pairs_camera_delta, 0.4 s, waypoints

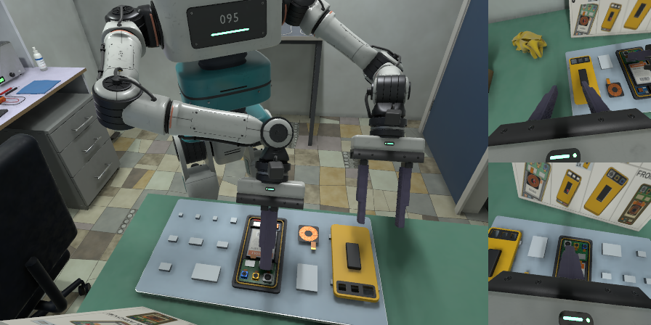R 44 200 620, -6 100 7, -98 -8 17, 0. L 275 114 623, -7 100 2, -98 -7 18, 62. Base. Camera 585, -6 -78 -62

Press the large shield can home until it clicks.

R: position x=-1 y=+8 z=+8 rotation rx=+0.0 ry=-0.1 rz=-0.2 grip=+1 | base forward=+0 left=+0 turn_left=+0.0
